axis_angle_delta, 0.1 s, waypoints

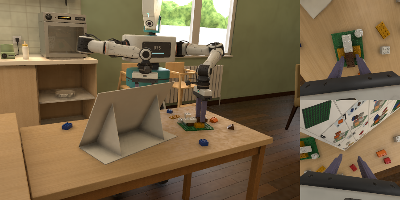R 413 -211 119, 0 0 -100, -50 -87 0, 62. L 532 70 45, 0 0 -100, -97 22 0, 46. Base. Camera 1562 -798 482, -85 46 -26, 46 88 4

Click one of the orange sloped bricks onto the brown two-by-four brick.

right position: -2.6 -5.6 -1.6; rotation: 0.00 0.00 1.00 11.0; gripper: 7.2
left position: 0.0 4.9 4.0; rotation: -0.19 0.08 -0.98 1.0
base: 0.0 0.0 0.0
